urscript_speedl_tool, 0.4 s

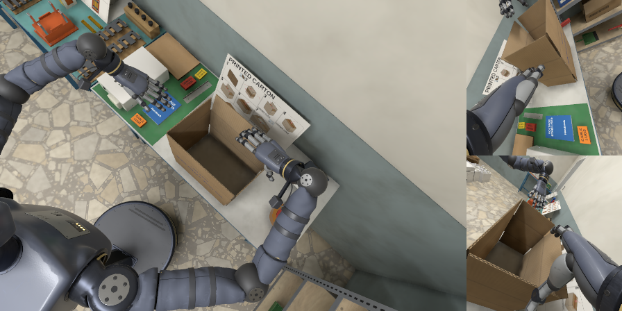R 163 760 214, -17 97 19, -66 -26 71, 96, tips 15 -37 106, 21 130 107, 4 130 108, -13 131 104, -30 124 85. L -224 827 434, -3 100 1, -94 -4 33, 29, tips 56 -104 74, 27 -143 97, 5 -153 102, -17 -145 97, -40 -123 85. Base. Camera 1969, 12 95 28, 99 -13 0

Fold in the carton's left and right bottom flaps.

speedl(in_tool([-0.008, -0.023, 0.090, 0.00, 0.00, -0.01]), a=5) # right
rq_move(0) # right
set_thumb([0.000, 0.000, 0.000]) # right
set_index([0.000, 0.000, 0.000]) # right
set_middle([0.000, 0.000, 0.000]) # right
set_ring([0.000, 0.000, 0.000]) # right
set_little([0.000, 0.000, 0.000]) # right
speedl(in_tool([0.028, -0.131, -0.006, 0.00, 0.01, 0.09]), a=5) # left
rq_move(179) # left
set_thumb([0.000, 0.000, 0.000]) # left
set_index([0.000, 0.000, 0.000]) # left
set_middle([0.000, 0.000, 0.000]) # left
set_ring([0.000, 0.000, 0.000]) # left
set_little([0.000, 0.000, 0.000]) # left
set_base([0.000, 0.000, 0.000])
